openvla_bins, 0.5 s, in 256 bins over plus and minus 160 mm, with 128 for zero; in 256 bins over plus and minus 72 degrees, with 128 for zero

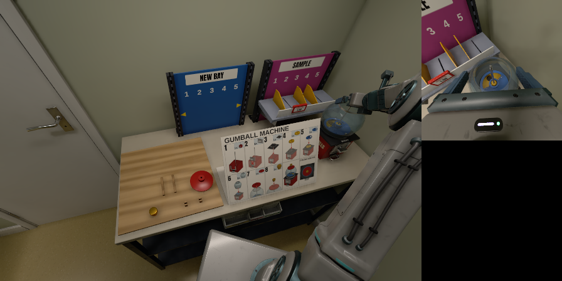R 590 -150 766, 21 -11 97, 96 22 -19, 110. Base. Head 15 49. Camera 766, 0 -66 -75

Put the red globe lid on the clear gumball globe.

86 128 93 128 123 132 255 128 128 128 128 128
